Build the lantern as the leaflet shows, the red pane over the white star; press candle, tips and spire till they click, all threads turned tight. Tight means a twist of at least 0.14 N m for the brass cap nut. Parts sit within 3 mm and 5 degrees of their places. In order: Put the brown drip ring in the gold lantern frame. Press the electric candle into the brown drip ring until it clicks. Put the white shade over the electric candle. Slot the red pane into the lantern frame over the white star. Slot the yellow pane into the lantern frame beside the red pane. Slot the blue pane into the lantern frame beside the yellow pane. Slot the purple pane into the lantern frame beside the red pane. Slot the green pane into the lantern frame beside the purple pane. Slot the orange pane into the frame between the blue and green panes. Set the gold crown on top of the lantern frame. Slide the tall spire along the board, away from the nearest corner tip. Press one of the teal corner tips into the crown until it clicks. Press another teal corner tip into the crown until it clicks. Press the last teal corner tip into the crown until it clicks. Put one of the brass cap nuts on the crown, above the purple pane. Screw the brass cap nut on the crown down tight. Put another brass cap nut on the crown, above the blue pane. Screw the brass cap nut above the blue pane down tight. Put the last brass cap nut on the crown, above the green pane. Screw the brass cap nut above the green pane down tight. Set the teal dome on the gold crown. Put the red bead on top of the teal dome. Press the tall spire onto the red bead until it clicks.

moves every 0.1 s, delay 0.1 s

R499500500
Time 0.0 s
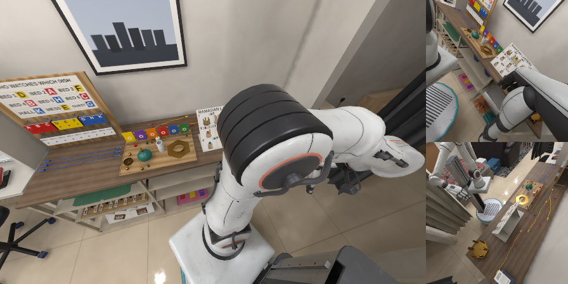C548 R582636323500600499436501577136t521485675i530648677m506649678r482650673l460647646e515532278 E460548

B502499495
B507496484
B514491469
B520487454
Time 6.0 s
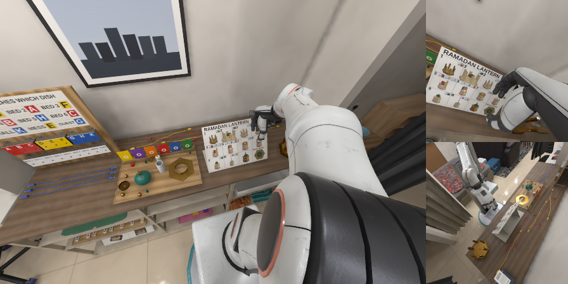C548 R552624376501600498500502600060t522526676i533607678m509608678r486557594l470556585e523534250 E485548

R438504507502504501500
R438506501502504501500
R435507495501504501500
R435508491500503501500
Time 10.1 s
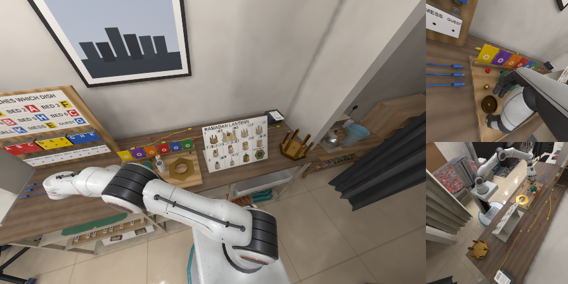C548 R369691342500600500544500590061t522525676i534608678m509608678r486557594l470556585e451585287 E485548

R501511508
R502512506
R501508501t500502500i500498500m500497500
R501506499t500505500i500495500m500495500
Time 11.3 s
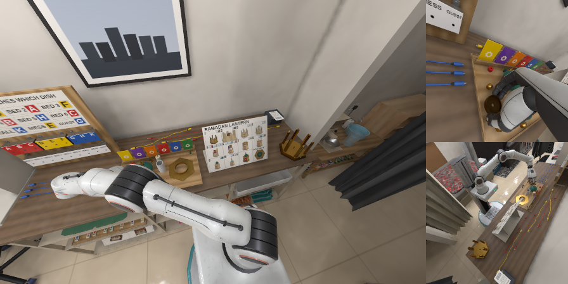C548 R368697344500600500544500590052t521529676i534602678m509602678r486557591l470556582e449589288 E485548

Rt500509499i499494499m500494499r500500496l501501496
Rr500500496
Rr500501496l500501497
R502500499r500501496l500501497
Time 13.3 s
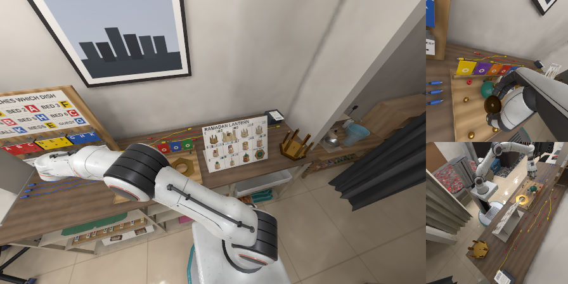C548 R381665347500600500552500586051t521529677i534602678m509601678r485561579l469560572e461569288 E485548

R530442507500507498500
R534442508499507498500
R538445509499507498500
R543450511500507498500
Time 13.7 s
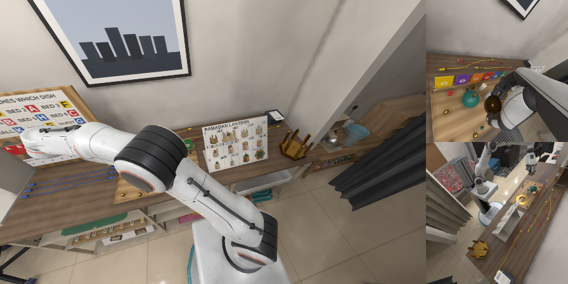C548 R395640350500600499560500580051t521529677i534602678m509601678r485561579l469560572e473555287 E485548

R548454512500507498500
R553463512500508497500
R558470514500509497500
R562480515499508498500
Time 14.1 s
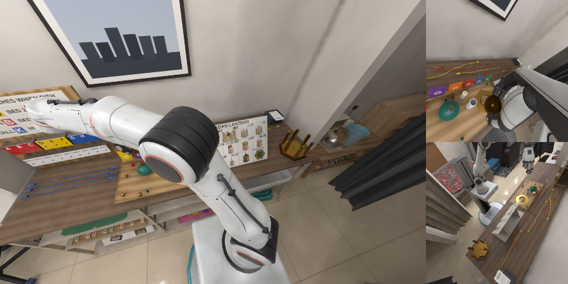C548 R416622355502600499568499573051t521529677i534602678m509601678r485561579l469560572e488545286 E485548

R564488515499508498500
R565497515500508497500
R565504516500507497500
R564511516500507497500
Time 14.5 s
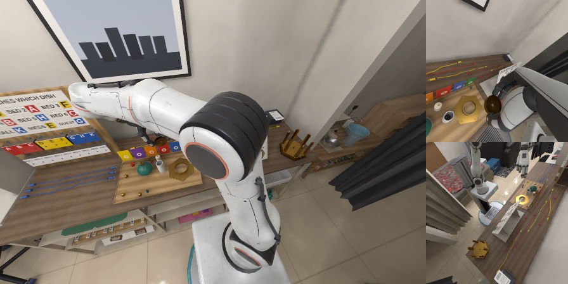C548 R443619362502600498576500565051t521529677i534602678m509601678r485561579l469560572e504537283 E485548

R564515515500507498500
R562517514501507498500
R563517515501507498500
R562516515500506498500
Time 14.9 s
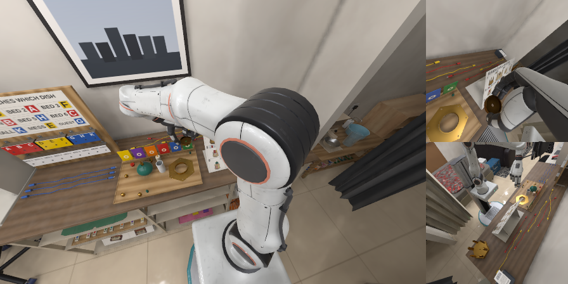C548 R470626368503600497582499557051t521529677i534602678m509601678r485561579l469560572e516534280 E485548

R564516515500506498500
R564515515501506498500
R564515515501507498500
R564514515501507498500
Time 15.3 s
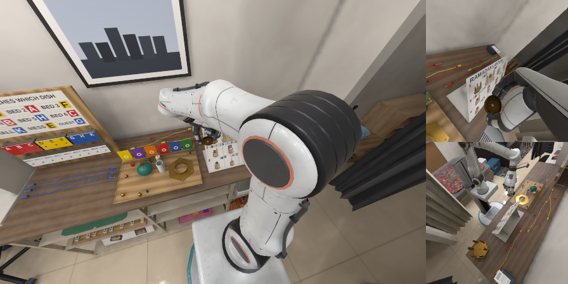C548 R497633375503600496587499550051t521529677i534602678m509601678r485561579l469560572e523533277 E485548

R564513515501506497500
R565511515501506497500
R564510516501507498500
R563510516501507498500
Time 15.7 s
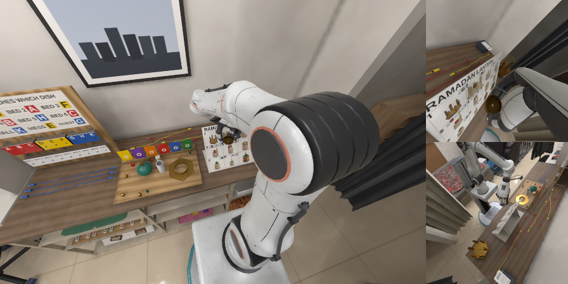C548 R524639381504600495591498541051t521529677i534602678m509601678r485561579l469560572e526532277 E485548

R564509516501506497500
R563508515501506497500
R565507515501506497500
R564507515501506497500
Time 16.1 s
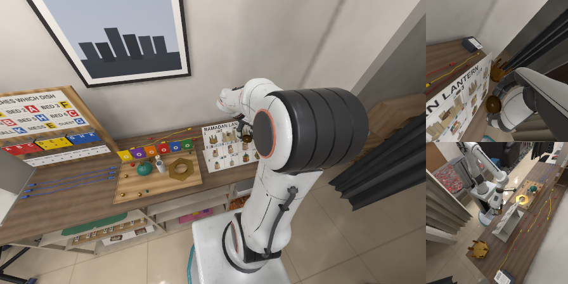C548 R552643388505600494594498533051t521529677i534602678m509601678r485561579l469560572e528533282 E485548

R564506516502506498500
R564506516502506498500
R564506515501506497500
R565507516501506497500
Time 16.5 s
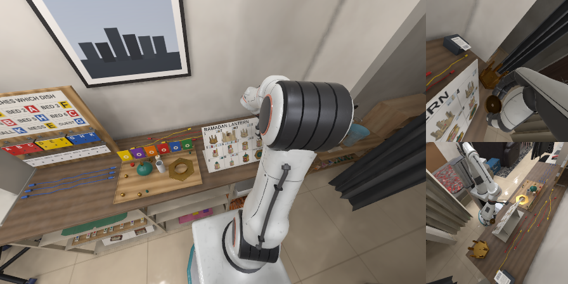C548 R580646394505600494597497524051t521529677i534602678m509601678r485561579l469560572e532535292 E485548

R564507516501506497500
R565506516501507497500
R564506515501506498500
R564506515501506498500
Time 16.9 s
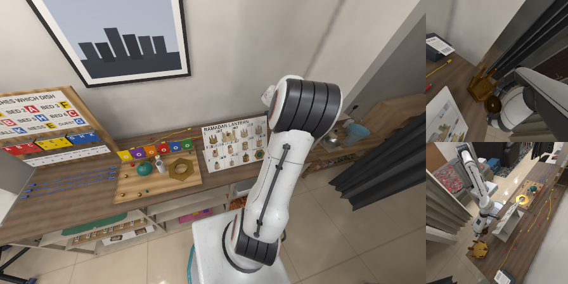C548 R607649401505600493599496515051t521529677i534602678m509601678r485561579l469560572e541541305 E485548

R564507515501506497500
R563507515501506497500
R558507514501505497500
R542511510501504498500
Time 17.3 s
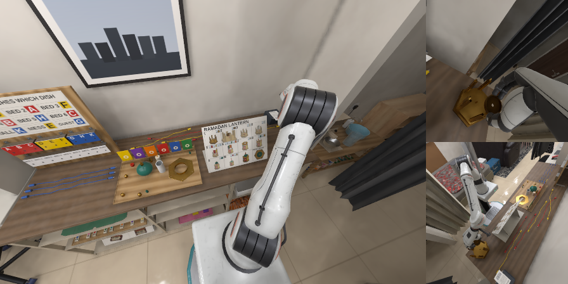C548 R634652407506600492600495506051t521529677i534602678m509601678r485561579l469560572e553551317 E485548

R523514505
R510509501
R503502500
R500499500501500498500
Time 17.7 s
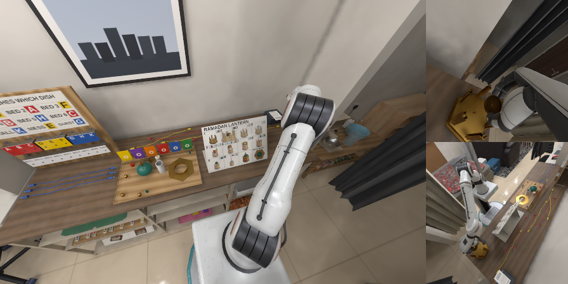C548 R644657409506600492600494504051t521529677i534602678m509601678r485561579l469560572e560559323 E485548

hold
Rt501510498i499495498m500496499
hold
hold
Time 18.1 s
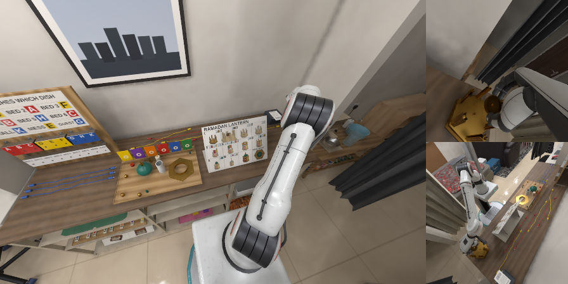C548 R644657410508599493600493503051t522529676i534601678m509601678r485561579l469560572e559559323 E485548

R498498498
R497498497
hold
hold
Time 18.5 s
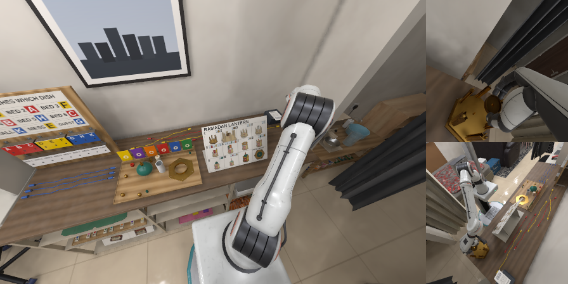C548 R643657409508599493600493503051t522529676i533602677m509601678r485561579l469560572e559558323 E485548

hold
R500509501
R500521503
R500532502
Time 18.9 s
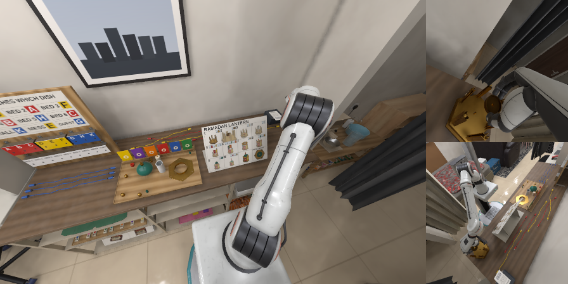C548 R644660410507599493600493503051t522529676i533602677m509601678r485561579l469560572e559559324 E485548

R500536500
R499538498
R499537498
R499531499
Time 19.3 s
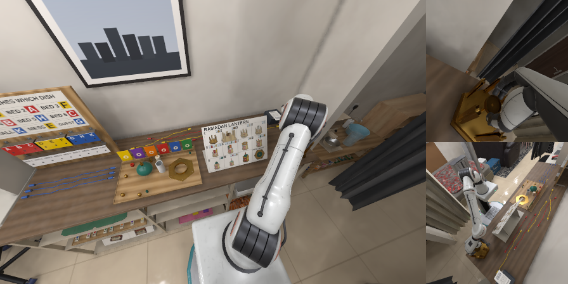C548 R644677410507599492600493504051t522529676i533602677m509601678r485561579l469560572e562565328 E485548

R499523499
R499511499
R499503498
hold
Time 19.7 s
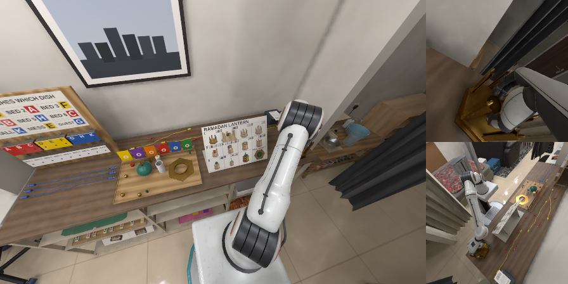C548 R644686410508599493600493504051t522529676i533602677m509601678r485561579l469560572e563570331 E485548

hold
R500501500
R500505500501501500500
R500507499
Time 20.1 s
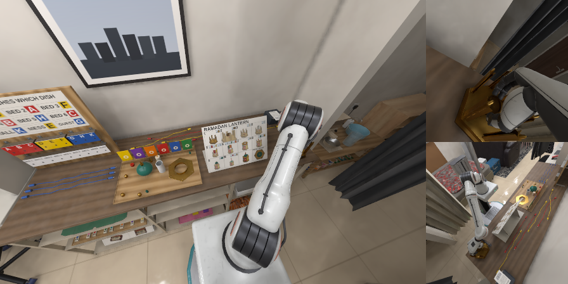C548 R644687410507599493600493503051t522529676i533602677m509601678r485561579l469560572e564570331 E485548

R500506499
R499506499
R499506499
hold
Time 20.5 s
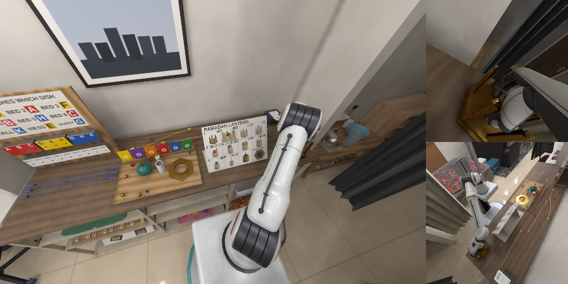C548 R644690410507600493600493503051t522529676i533602677m509601678r485561579l469560572e564572332 E485548

hold
R499498499
hold
Rt500508499i500496500m500497499
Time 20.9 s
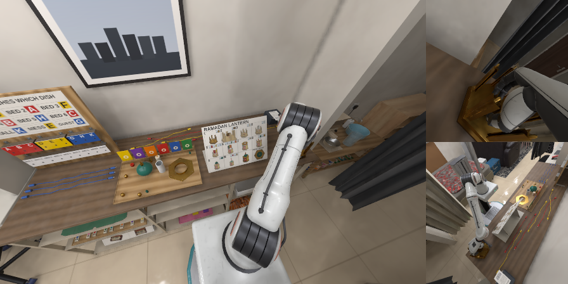C548 R644691410507600493600493503051t522529676i533602677m509601678r485561579l469560572e564572333 E485548

Rt500503500i500499500m500499500
Rt500499500i500501500m500501500
hold
R499496499
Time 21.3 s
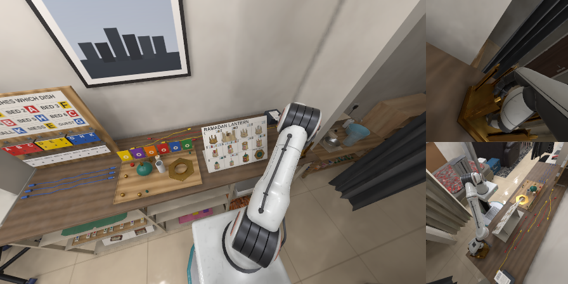C548 R644691410507600493600493503053t522528677i534603678m509602678r485561579l469560572e564572333 E485548

R499485499t500501500i500499500r500500501l500500501
R499471498m500501500r500499501l500499501
R500457499t500501500m500502500r501497504l501497504
R500449499i500501500r501496506l502495505
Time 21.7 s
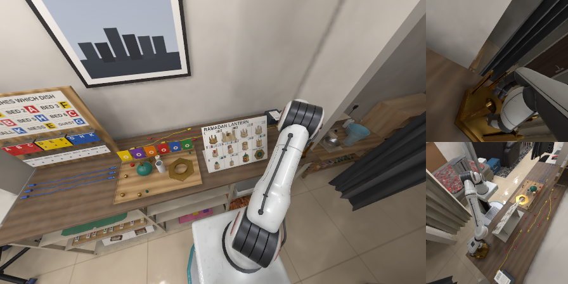C548 R644682410508599494600492503052t522528676i534602678m509602678r485560581l468559573e563569331 E485548

R499446499r500498509l501499505
R495448498t500503500i500498500m500497500r500499510l501499508
R476458493499498500500t500505500i500496500m500495500
R455471487499497500500m500495500
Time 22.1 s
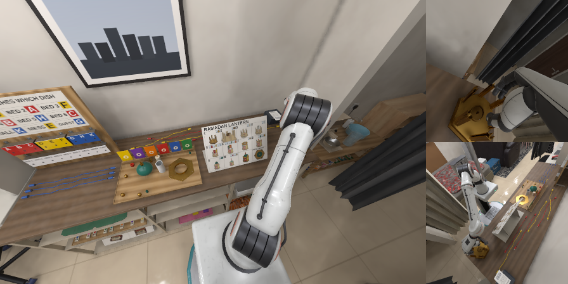C548 R642660410508600494600492503050t522530676i534601678m509602678r486557592l470556582e560560325 E485548

R443480483499496500500t500504500i500497500m500496500
R441484483499496501500t500501500i500500501m500499499
R438485482499496501500t500505499i500498500m500497499r500501497l500501498
R438485482499496501500t499499500i500501500m500499500r499500500l500500501
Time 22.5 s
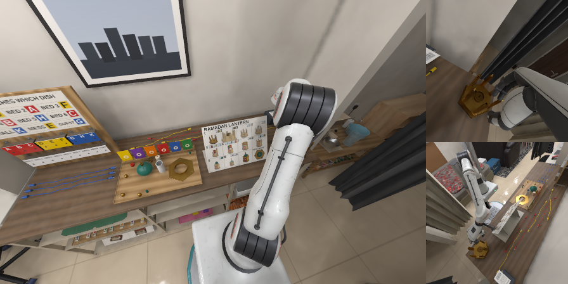C548 R618652404509599494599492509042t522535676i534599678m509597677r486557594l470555584e548547314 E485548

R438485482499496501500t500503500i500498500m500498500r500500499l501500500
R438486482498496501500t500499501i500499500m500501501r500500501l501500501
R439487483498496502500t500502500m500499500
R439488484498496502500t500499500m500501500r500500501
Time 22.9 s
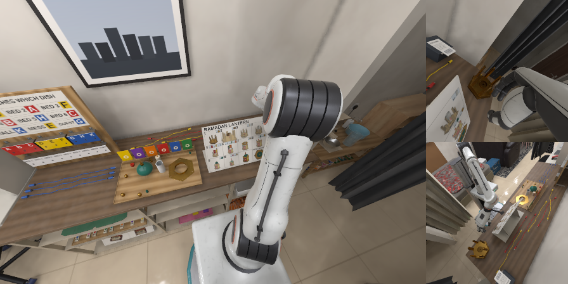C548 R591645397510599495598491515039t522536677i534597678m509596678r486557593l470556584e536539301 E485548

R439488485498496502500
R437489485499496502500
R438491486499496502500
R438492487498496502500
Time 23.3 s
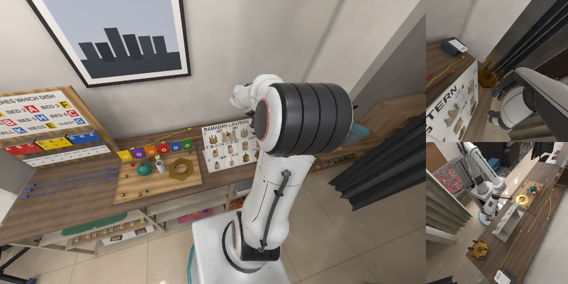C548 R564640391510599495597491521040t522536676i534597678m509597678r486557594l470556584e529535289 E485548

R437493488498496501500
R436494488499496501500
R436495488499496502500
R438496489498496502500
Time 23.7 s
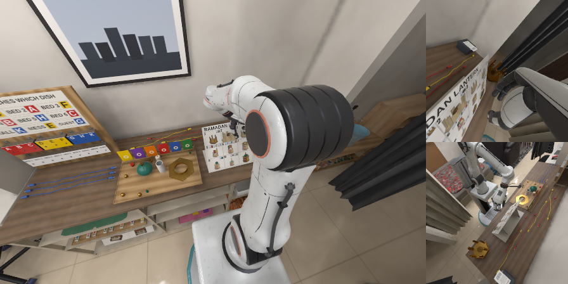C548 R537637386511599496596490527040t522536676i534597678m509597678r486557594l470556584e525534284 E485548

R438497491498496502500
R435498492498496502500
R435499492499496502500
R436500493499495501500
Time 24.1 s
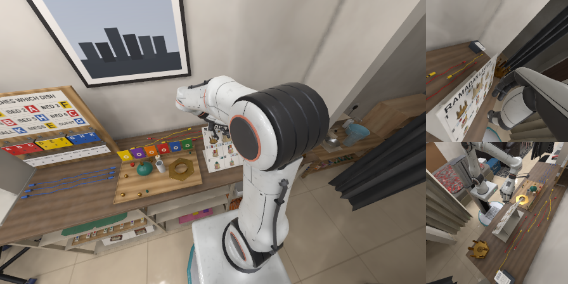C548 R509635382511599495594491533040t522536676i534597678m509597678r486557594l470556584e520534285 E485548

R436501493499495501500
R435501493499496502500
R437501493499496502500
R436501493499495502500
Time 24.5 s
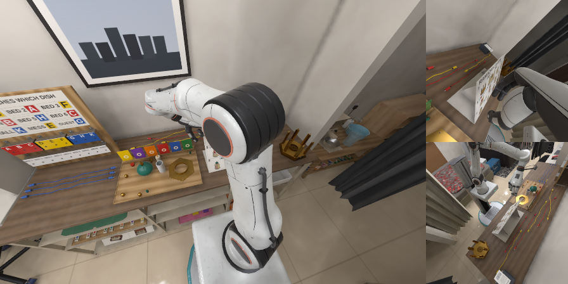C548 R481635379512599496592491539040t522536676i534597678m509597678r486557594l470556584e510537291 E485548

R436505495499495502500
R438509497499496502500
R439515500499496501500
R441522503500495501500
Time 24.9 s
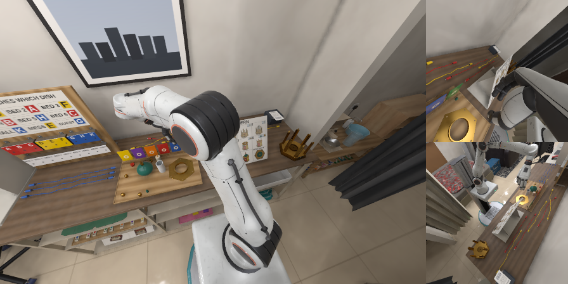C548 R453638377512599495589492544040t522536676i534597678m509597678r486557594l470556584e496544297 E485548

R444529506500495502500
R447534509500495502500
R450539512500496502500
R454542513500496502500
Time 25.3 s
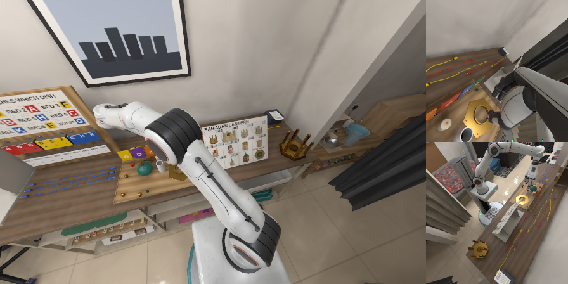C548 R429651381513599495586491550040t522536676i534597678m509597678r486557594l470556584e479558304 E485548

R456543514500495502500
R459542512501495502500
R474535508
R488528504
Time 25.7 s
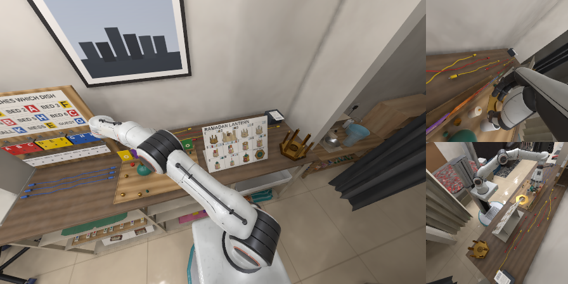C548 R411669386513599495583492555040t522536676i534597678m509597678r486557594l470556584e464580311 E485548

R497515502
R500505501500499502500
hold
R501499500
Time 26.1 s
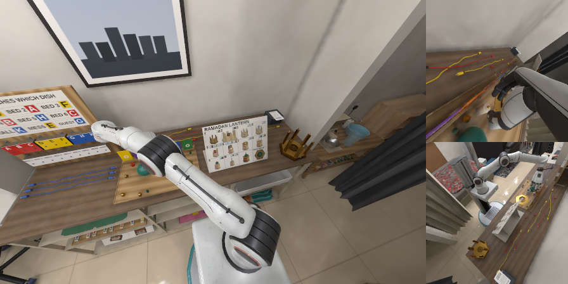C548 R409674387512599495583493556040t522536676i534597678m509597678r486557594l470556584e461586312 E485548

hold
hold
R502499500
hold
R502499500
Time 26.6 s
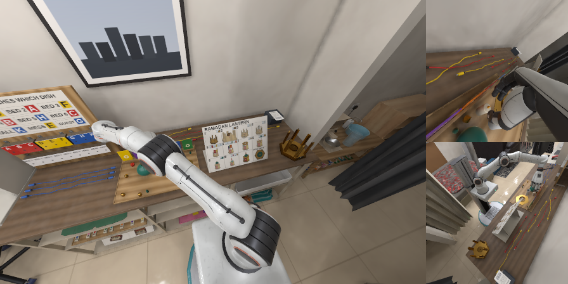C548 R409675387511599496583493556040t522536676i534597678m509597678r486557594l470556584e461586312 E485548

hold
hold
R503509499
R504519498
R503524498
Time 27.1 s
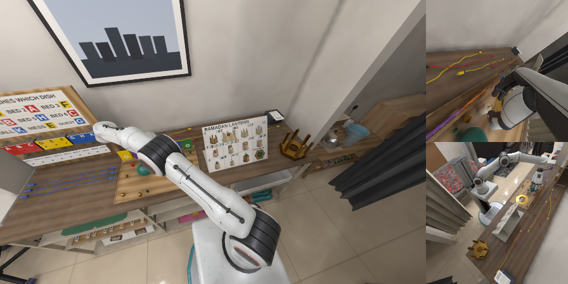C548 R410677387511599495583493556040t522536676i534597678m509597678r486557594l470556584e461586312 E485548

R502522499t500502500i500498500m500498500
R501520499t500505500i500496500m500495500
R501517499i500496500
R501509500t500504500i500495500m500495500
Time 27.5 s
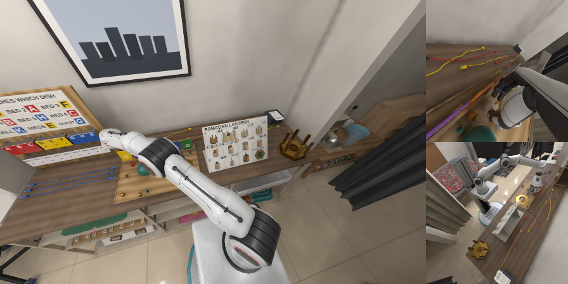C548 R410687387512599495583493556033t522539676i534594678m509593678r486557594l470556584e460590313 E485548

Rt500504500i500495500m500495500
Ri500495500m500495500
R501498499t499504500i500495500m500495500
R501499499t499499500i500495500m501500500
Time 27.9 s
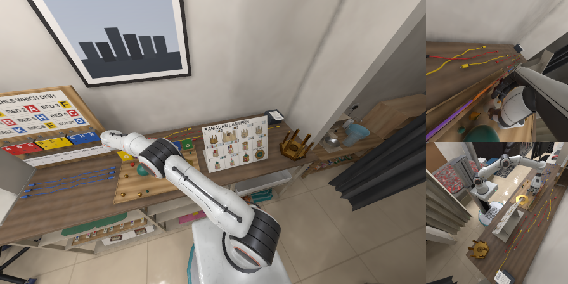C548 R410689387511599496583493556024t522542677i534588678m509588678r486557594l470556584e460592313 E485548

Rt500504499i500499499m500498499
Rt501513496i499496498m499495497r500500497l500500497
Rt502518495i499494498m499493497r500500496l500500496
Rt502515496r500500496l501500496
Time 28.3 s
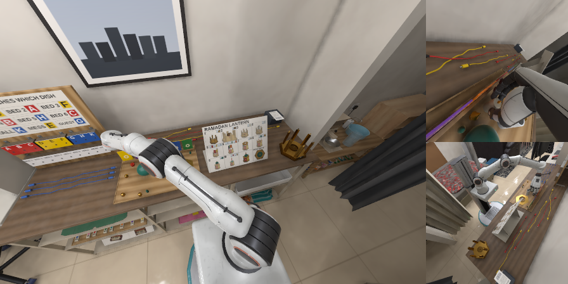C548 R410689387511599496583493556022t522544676i534587678m509587677r486557592l470556583e460592313 E485548

Rm500493498r500500496l501501496
R502496499t501515496i498492497r500500496
R503485499r500501496l500501497
R506472500t501516496m500492497r500501496l500501497
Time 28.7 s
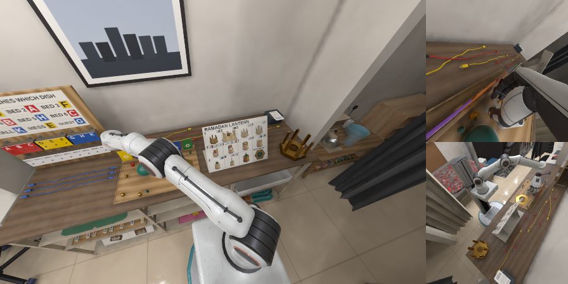C548 R410688387511599496582493556021t522544676i534586678m509587678r486557587l470557578e460591313 E485548

R518459502500502500500t501517495r499501496l500501497
R532452503500504500500t502518495i499492498r499501496l500501497
R539448503500504500500t502520494i499490497m499491496l500501497
R540448503500504499500t502521494m499490496r500502498l500501498
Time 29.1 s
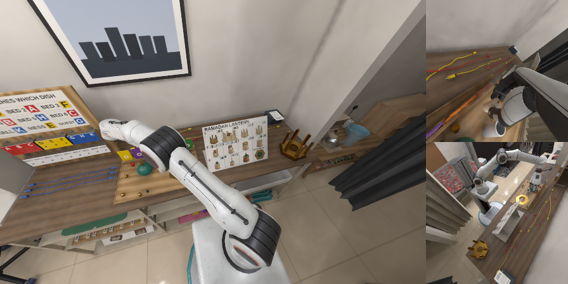C548 R420671388510599496584494553021t522545676i534587678m509587678r486558582l469558574e466578312 E485548

R541447504500505499500i498490497
R541447503500505499500r500502499
R540448503499504499500
R541449503499504498500
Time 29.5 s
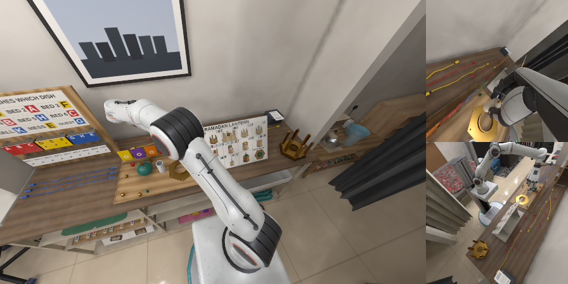C548 R436648389509599496588494548020t522545676i534587678m509586677r486560580l469559572e479560308 E485548

R544451504500505498500
R547453504500505499500
R551456505499505499500
R554461505499505499500
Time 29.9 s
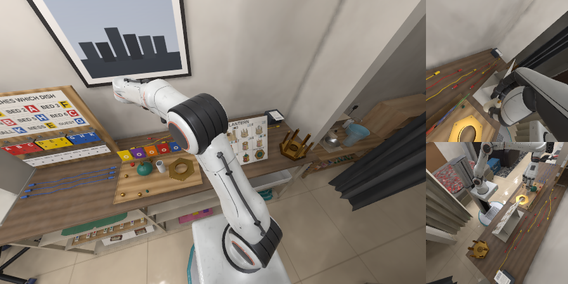C548 R456627391509599495591494542020t522545676i534587678m508586677r486560580l469559572e492549304 E485548

R556467506500504498500
R559471506500505498500
R563476506499505499500
R564482506499505499500
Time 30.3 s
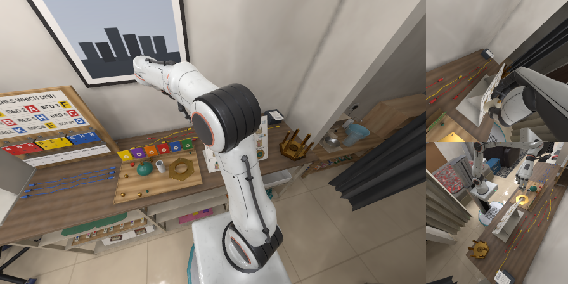C548 R480613394509599494593494536020t522545676i534587678m508586677r486560580l469559572e505541299 E485548

R565488506500505498500
R565492506500505498500
R565497506500504499500
R567501506500504499500
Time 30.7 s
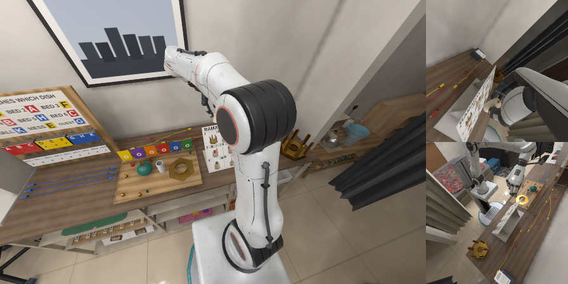C548 R508609397508599492596494529020t522545676i534587678m508586677r486560580l469559572e516537294 E485548

R565504506501504498500
R565506506501505498500
R565507506501505499500
R565509506500504499500
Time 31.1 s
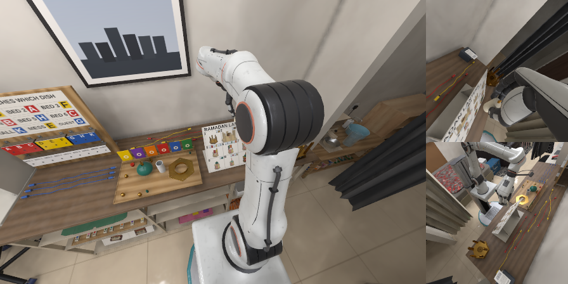C548 R536611399508599492597494523020t522545676i534587678m508586677r486560580l469559572e523536292 E485548

R565511506500504498500
R565513506501505498500
R564515506501505499500
R562516506501504499500
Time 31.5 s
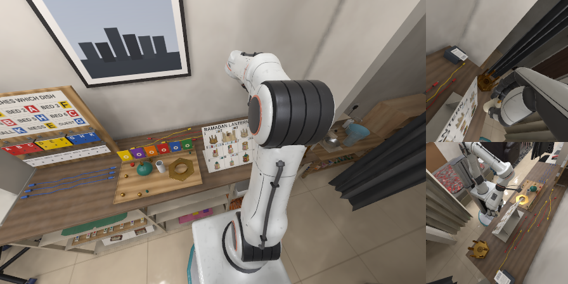C548 R564616402507599491598495517020t522545676i534587678m508586677r486560580l469559572e528536295 E485548

R563518506501504498500
R562518506501504498500t501520494r499501499
R562520507501504498500
R561522506501504498500
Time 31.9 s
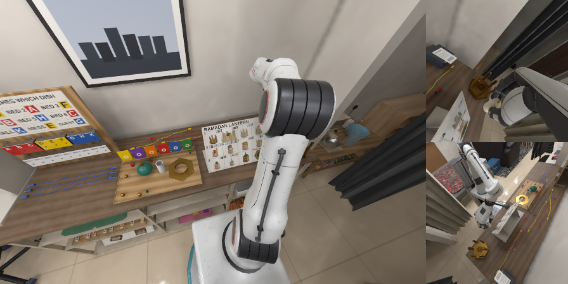C548 R591624405506599490599495511020t522545676i534587678m508586677r486561580l469559572e535539302 E485548

R561524506501504499500
R560524506502504499500
R561524506501504498500
R559524506501504498500
